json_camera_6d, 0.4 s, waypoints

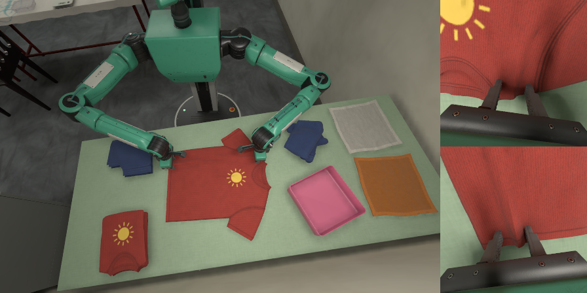R -242 85 1002, 6 40 91, 6 91 -41, 42. L 183 50 987, 5 41 91, -6 -91 41, 43. Base. Camera 947, -6 -40 -91
{"right": {"position": [-0.242, 0.085, 1.002], "rotation": [0.996, -0.077, -0.034, 0.056, 0.912, -0.407], "gripper": 0.042}, "left": {"position": [0.183, 0.050, 0.987], "rotation": [-0.997, 0.072, 0.023, -0.056, -0.909, 0.413], "gripper": 0.043}, "base": [0.000, 0.000, 0.000]}

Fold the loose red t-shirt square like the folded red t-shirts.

{"right": {"position": [-0.242, 0.086, 1.005], "rotation": [0.997, -0.074, -0.029, 0.057, 0.915, -0.399], "gripper": 0.036}, "left": {"position": [0.183, 0.051, 0.990], "rotation": [-0.997, 0.075, 0.029, -0.056, -0.911, 0.407], "gripper": 0.029}, "base": [0.000, 0.000, 0.000]}
